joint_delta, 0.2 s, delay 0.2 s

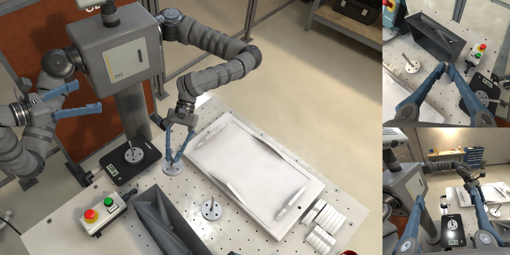R joints 52 40 11 114 -90 126 -63, 343 -223 1318, -12 95 -29, 99 15 9, 124. L joints 83 32 -75 118 -139 71 19, 543 -61 1096, 48 -61 -63, -79 -62 0, 8. Camera 998 -283 1937, -50 33 -80, 55 83 0

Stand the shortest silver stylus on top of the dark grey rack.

R500500501500500500501500 L554382504309529504461492
